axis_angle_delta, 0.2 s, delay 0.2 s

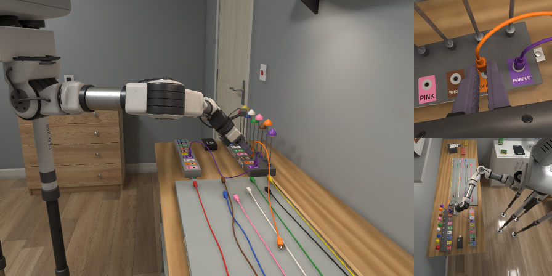R 788 393 75, 65 26 -71, 37 -93 0, 11. Base. Camera 837 -734 442, -18 95 -28, 98 19 3

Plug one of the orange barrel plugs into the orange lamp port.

position: 0.0 0.0 -0.8; rotation: -0.29 0.63 -0.72 0.1; gripper: 0.0
base: 0.0 0.0 0.0
